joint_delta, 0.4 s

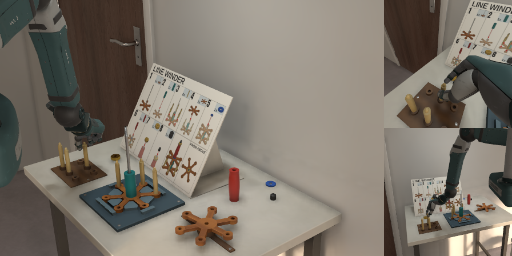R joints -61 69 98 -34 45, 326 547 846, -23 46 -86, 90 44 0, 12, tips 15 27 124, 15 64 126, 6 43 74. Torso joints 786. Camera 184 -971 1538, 28 87 -40, 95 -31 -3

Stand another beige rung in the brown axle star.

R498506494500501489t500506500i501489500m500500500
